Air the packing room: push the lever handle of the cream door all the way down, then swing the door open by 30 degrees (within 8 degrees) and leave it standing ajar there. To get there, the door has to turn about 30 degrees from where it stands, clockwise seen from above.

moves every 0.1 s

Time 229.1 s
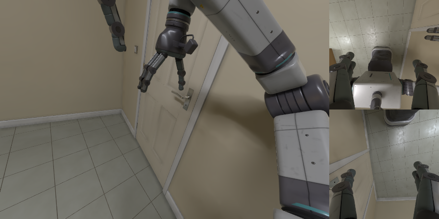C528 R503524333500600500417500444126t500425646i512574647m488574647e586509311 L465501288500600500583500556126t500575645i512426647m488426647e430487212

R500498498 L500499498
R500500500501501499500t500506500i500494500m500494500
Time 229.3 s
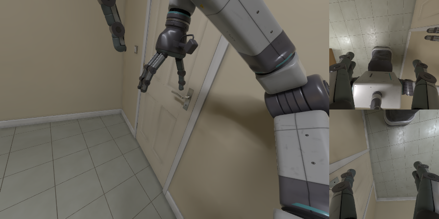C528 R503524333500600500417500444126t500425646i512573647m488573647e586509311 L465501288500600500583500556126t500575645i512426647m488426647e430487212

R500502504502504499500t500512500i500489500m500489500
R499505509504508498500t500511500i500489500m500489500
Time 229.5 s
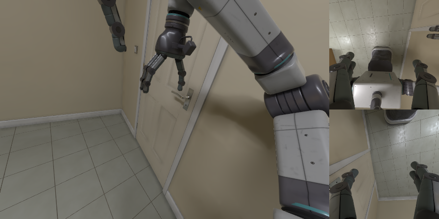C528 R503525335501600502415502447114t500434646i512565647m488565647e586509312 L465501288500600500583500556126t500575645i512426647m488426647e430487212

R500508515506512496500t500509499i500490499m500490499
R500511519507515495500t500507500i500489500m500489500
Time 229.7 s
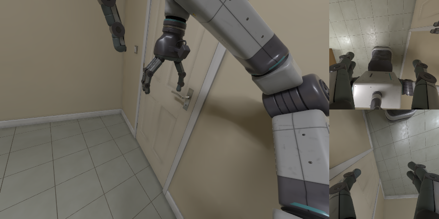C528 R503528339505600506411507456103t500439646i512559647m488559647e585509312 L465501288500600500583500556126t500575645i512426647m488426647e430487212

R500511521508516495500t500506500i500489500m500489500
R501511521509516496500t500506500i500488500m500488500
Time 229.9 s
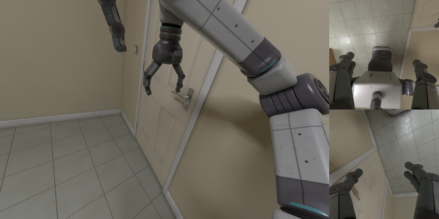C528 R503530344509599511406513468092t500443646i512552647m488552647e584510312 L465501288500600500583500556126t500575645i512426647m488426647e431487212

R501511521510516496500t500506500i500489500m500489500e492498501
R501511520511516496500t500507500i500489500m500489500
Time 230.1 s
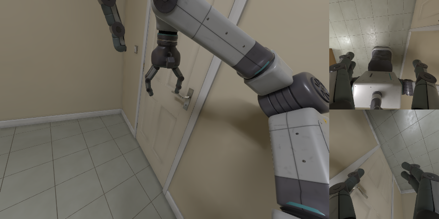C528 R504533349514598517404517480082t500446646i512545647m488545647e583509312 L465501288500600500583500556126t500575645i512426647m488426647e431487212

R501510519511516497500t500508500i500488500m500488500
R501510520511516497500t500509500i500495500m500495500
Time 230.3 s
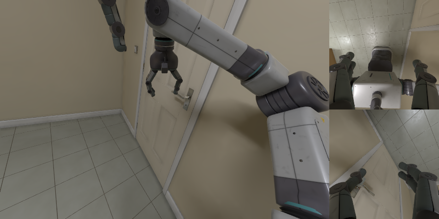C528 R504536354518596523402520493070t500451646i512539647m488539647e582509313 L465501288500600500583500556126t500575645i512426647m488426647e431487212

R502510520511515498500t500509500i500495500m500495500
R502510520512515498500t500509500i500496500m500496500
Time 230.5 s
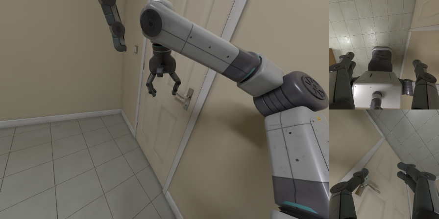C528 R505538359522593528403522506063t500457646i512537647m488537647e580509313 L465501288500600500583500556126t500575645i512426647m488426647e431487212

R502509518512515499500t500509500e491500502
R502509518512515499500t500503499i500496499m500496499e491499502
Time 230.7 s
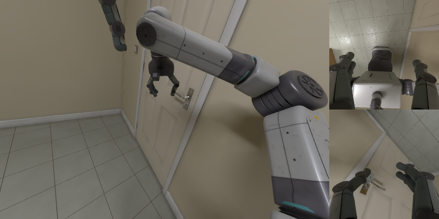C528 R505540363527590533404521519056t500462646i512535647m488535647e579509313 L465500288500600500583500556126t500575645i512426647m488426647e431486212

R503508518513515499500t500512498i500489498m500489498e491501503
R503508518513514500500t500503500i500498500m500498500e491501503
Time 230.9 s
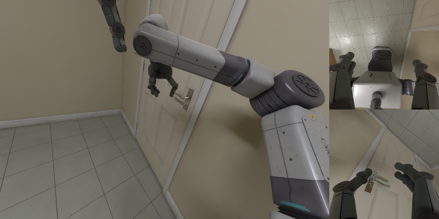C528 R506542368531587538407519532045t500467645i512529646m488529646e578509314 L465501288500600500583500556126t500575645i512426647m488426647e431486212

R503509518513514501500i500503501m500503501
R502507518514514501500t500497501
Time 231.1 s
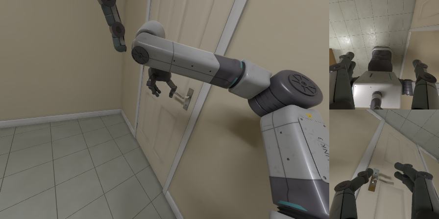C528 R506544372535584543411515543049t500466646i512532647m488532647e577510314 L465501288500600500583500556126t500575645i512426647m488426647e431487212

R503508518514514501500t500498500i500503500m500503500
R503508517514513501500
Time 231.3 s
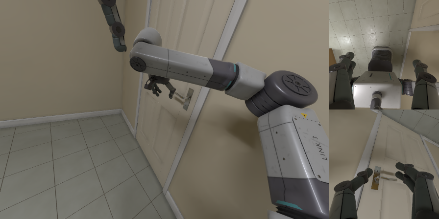C528 R507546376539579547416509553052t500465646i512534647m488534647e576510315 L465501288500600500583500556126t500575645i512426647m488426647e431487212

R504507516514512502500
R504506516515512502500
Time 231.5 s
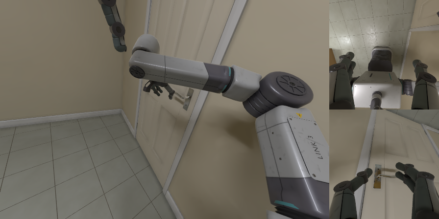C528 R508548380542575552421502561052t500465645i512534647m488534647e575511316 L465501288500600500583500556126t500575645i512426647m488426647e431487212

R504505517515512503500
R504506516516511503500
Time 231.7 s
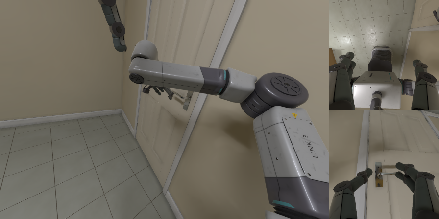C528 R509550384545570556427493568052t500465645i512534646m488534646e574512317 L465501288500600500583500556126t500575645i512426647m488426647e431487212

R504506516516511503500e491504504
R504506516516511503500e490503503
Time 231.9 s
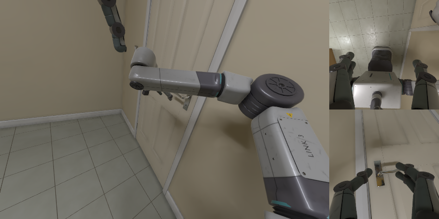C528 R510551389548564560433483572052t500465645i512534646m488534646e573513317 L465501288500600500583500556126t500575645i512426647m488426647e431487212

R505505515516510504500
R505505514516509504500 L499499498
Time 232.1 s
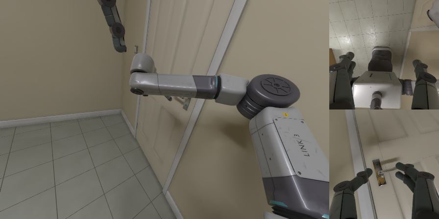C528 R511553392551558563439472574052t500465645i512534646m488534646e571514318 L465501288500600500583500556126t500575645i512426647m488426647e431487212

R505504515516509504500
R505504515516509504500
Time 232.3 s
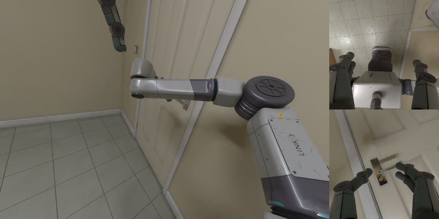C528 R512554396554552566445461574052t500465645i512534646m488534646e570515319 L465501288500600500583500556126t500575645i512426647m488426647e431487212

R506504514517508505500
R506503513517507505500
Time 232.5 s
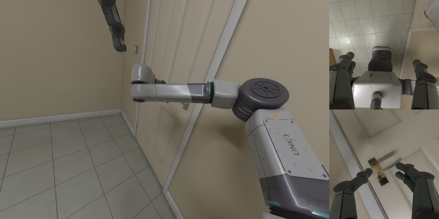C528 R513555399556546569451450572052t500465645i512534646m488534646e570517320 L465501288500600500583500556126t500575645i512426647m488426647e431487212

R506503514517507505500
R506503514518507505500e495516508
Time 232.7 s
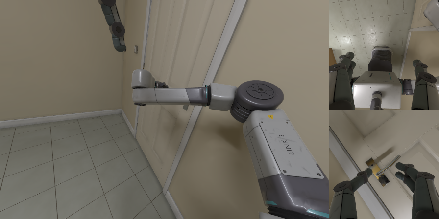C528 R515556403558539571457440568052t500465645i512534646m488534646e569519321 L465501288500600500583500556126t500575645i512426647m488426647e431487212

R506503513518506506500e495518509
R507503513518505506500
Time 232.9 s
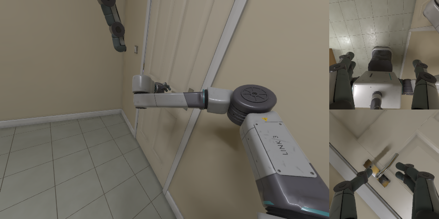C528 R516557406559533574464429561052t500465645i512534646m488534646e569523322 L465501288500600500583500556126t500575645i512426647m488426647e431487212

R507501513518505506500
R508501513518504506500
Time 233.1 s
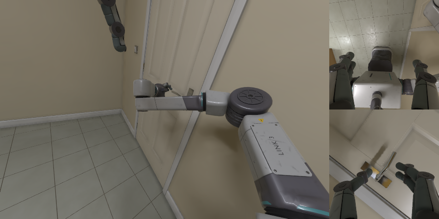C528 R518557409561526575469420552052t500465645i512534646m488534646e569525323 L465501288500600500583500556126t500575645i512426647m488426647e431487212

R507501513518504506500e496517508
R507501512518503506500e497521507
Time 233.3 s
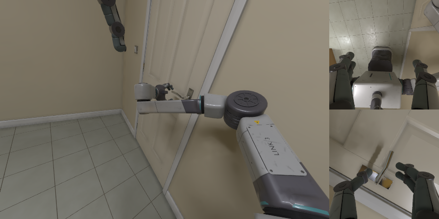C528 R519558412562519576475413542052t500465645i512534646m488534646e569528325 L465501288500600500583500556126t500575645i512426647m488426647e430487212

R507501512518502506500e496520508
R508500512518502506500e499521506
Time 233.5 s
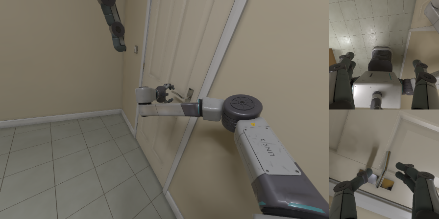C528 R521558415562512577479407531052t500465645i512534646m488534646e569532326 L465500288500600500583500556126t500575645i512426647m488426647e431486212

R509500511518502506500e498521506
R509500511519501506500e499521505
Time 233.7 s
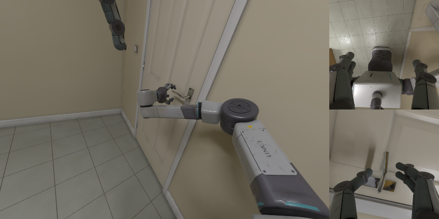C528 R523558418563505578485403518052t500465645i512534646m488534646e570536327 L465500288500600500583500556126t500575645i512426647m488426647e431487212

R508499511519500506500e498522505
R509499510516499506500
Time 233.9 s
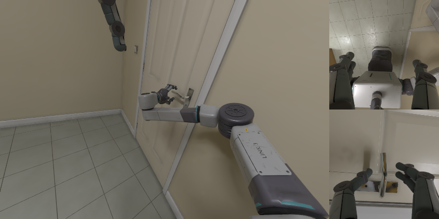C528 R524558420563497578489401505052t500465645i512534646m488534646e570540328 L465500288500600500583500556126t500575645i512426647m488426647e430486212

R509499510513499504500
R508497509509500503500e498513502
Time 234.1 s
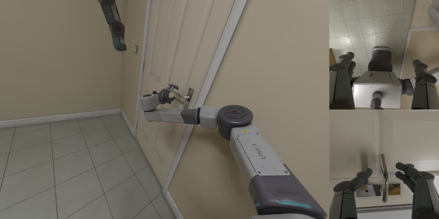C528 R526558423563492578492400496052t500465645i512534646m488534646e571542328 L465500288500600500583500556126t500575645i512426647m488426647e431486212

R506497506e498513502
R504497503e498509501
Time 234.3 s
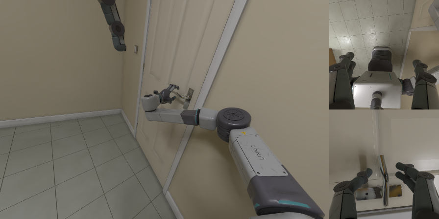C528 R527558424563492577493400495052t500465645i512534646m488534646e571545329 L465501288500600500583500556126t500575645i512426647m488426647e430487212

hold
hold
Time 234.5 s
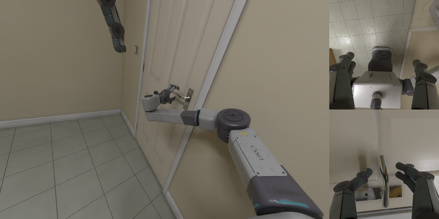C528 R527558425563492577493400495052t500465645i512534646m488534646e571546329 L465501288500600500583500556126t500575645i512426647m488426647e430487212

hold
hold
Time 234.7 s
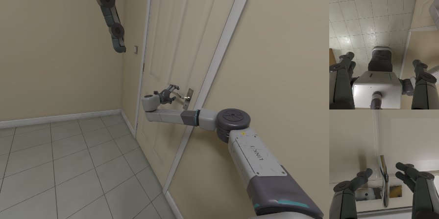C528 R527558425563492577493400495052t500465645i512534646m488534646e571546329 L465501288500600500583500556126t500575645i512426647m488426647e430487212

hold
hold
R500496497
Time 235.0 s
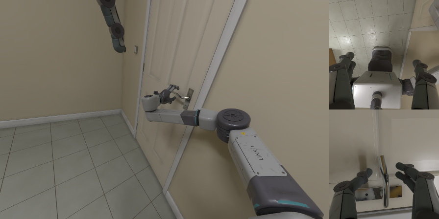C528 R527558425563492577493400495052t500465645i512534646m488534646e571546329 L465501288500600500583500556126t500575645i512426647m488426647e430487212

R500495497
hold
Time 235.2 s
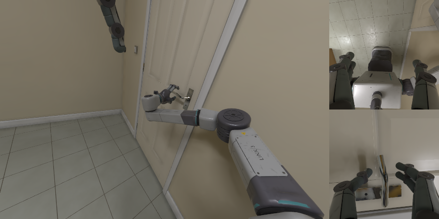C528 R527558425563492577493400495052t500465645i512534646m488534646e571546329 L465501288500600500583500556126t500575645i512426647m488426647e430487212

hold
hold
R502498500t500504500i500496500m500496500
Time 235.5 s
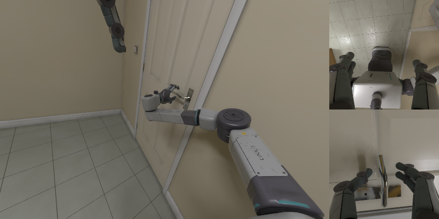C528 R527558425563492577493400495052t500465645i512534646m488534646e571546329 L465501288500600500583500556126t500575645i512426647m488426647e430487212

R504498503t500509500i500491500m500491500
R506500506t500512500i500488500m500488500
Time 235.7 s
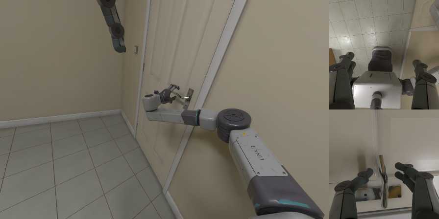C528 R528558425563492577493400495045t500468645i512530647m488530647e572546329 L465501288500600500583500556126t500575645i512426647m488426647e430487212

R507502507500500499500t500512500i500488500m500488500
R508506507498500498500t500512500i500488500m500488500
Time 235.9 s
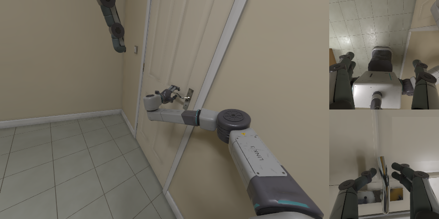C528 R530558427563492577493400495030t500476645i512523647m488523647e572546329 L465501288500600500583500556126t500575645i512426647m488426647e430487212

R507509506496500497500t500502500i500498500m500498500
R505512502493500495500t500511496i500491497m500491497
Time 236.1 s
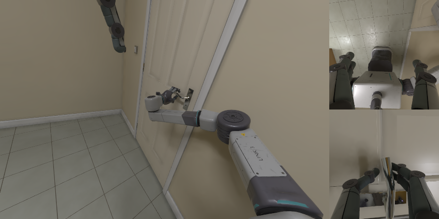C528 R531560429563492577491400497020t500481646i512518647m488518647e572547329 L465501288500600500583500556126t500575645i512426647m488426647e430487212

R504515497489499493500t500504500i500496500m500496500
R503515494487499492500
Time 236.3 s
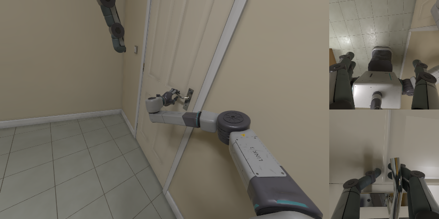C528 R532564429562495578486401505013t500486644i512517646m488515645e574548329 L465501288500600500583500556126t500575645i512426647m488426647e430487212

R504516493485500491500t500499501i500499500m500501501e502506501
R505517492485500490500t500509496i500489496m500491497e503508501
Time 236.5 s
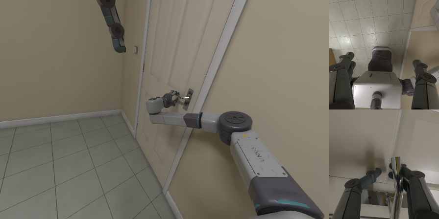C528 R533567428562499579479403516016t500485645i512520648m488517647e575548329 L465501288500600500583500556126t500575645i512426647m488426647e430487212

R506516490485500490500t500518491i500481493m500484493e505505500
R507515488485500490500t500517490i500481492m500482492e506502499
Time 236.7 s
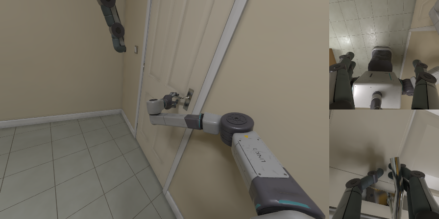C528 R534570427562503579474406524010t500490643i512518646m488516646e577549329 L465501288500600500583500556126t500575645i512426647m488426647e431487212

R508514487486500490500t500512494i500483494m500484494e506502499
R508512486487500491500t500503500i500489497m500489497e505500499
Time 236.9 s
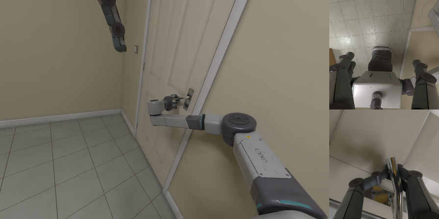C528 R535573425562508578466413536000t500502636i512509643m488509643e579548328 L465501288500600500583500556126t500575645i512426647m488426647e431486212

R507509487489500492500t500498503i500493499m500493499
R506506489492500494500t500492504i500498500m500497500
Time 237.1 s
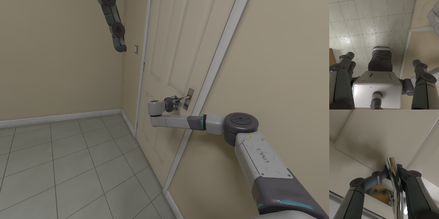C528 R536575423563511577461419544000t500501638i512509644m488510644e580548328 L465501288500600500583500556126t500575645i512426647m488426647e431486211

R505504491496500496500t500485507i500504503m500503503
R505504492
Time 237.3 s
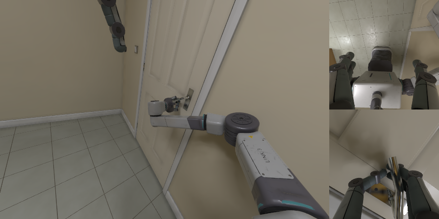C528 R537575422564512576459422547003t500495642i512515646m488515646e580548328 L465501288500600500583500556126t500575645i512426647m488426647e431486211

Rm500498501
Ri500494499m500493499
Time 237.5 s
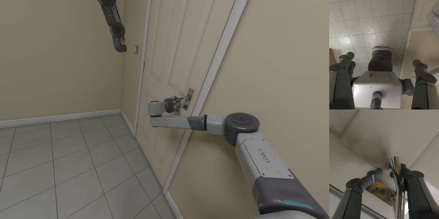C528 R537576422564513576458423548016t500488645i512520649m488521649e580548328 L465501288500600500583500556126t500575645i512426647m488426647e431486211

Ri500492498m500490498
Ri500490498m500488498
R500501493i500489497m500486497
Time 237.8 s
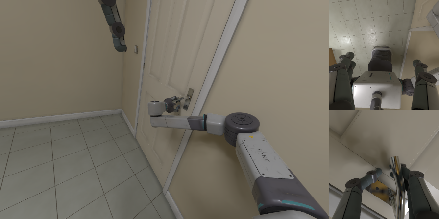C528 R537576422564513576459423548017t500487645i512520649m488521649e580548328 L465501288500600500583500556126t500575645i512426647m488426647e431486211

R496501491501499500500i500487497m500484497
R488501487500500501500i500487496m500483495
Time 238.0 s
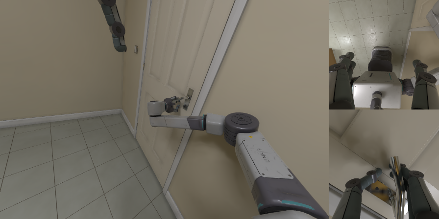C528 R536576421564513576459423548015t500487645i512518648m488520649e580548328 L465501288500600500583500556126t500575645i512426647m488426647e431486211

R481501483501500502500i500486496m500483495
R471501481502500503500i500486496m500483495e477501504
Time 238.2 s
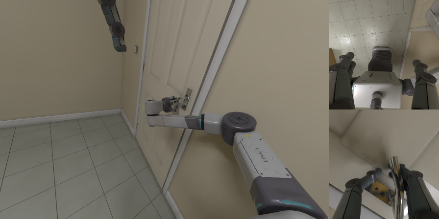C528 R532576419565515575461422549013t500487645i512517648m488517648e577548328 L465501288500600500583500556126t500575645i512426647m488426647e430486211

R463500479503499505500i500486496m500483495e473500504
R456497480504498507500i500487495m500483495e470502503
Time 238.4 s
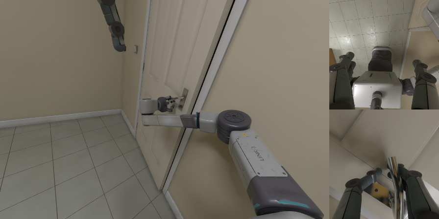C528 R525575416565517575464421549010t500487645i512513647m488514647e571547329 L465500288500600500583500556126t500575645i512426647m488426647e430486211

R453495482506497509500m500485495e467504503
R451491483508497510500i500491496e466503501
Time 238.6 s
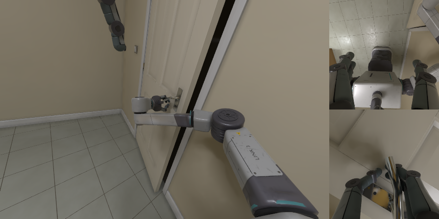C528 R515574413563519576469417546005t500487645i512509645m488508646e565547329 L465500288500600500583500556126t500575645i512426647m488426647e431486211

R451490484510496510500i500493497m500491496e466503500
R451488485511495510500i500494498m500494498e468502498
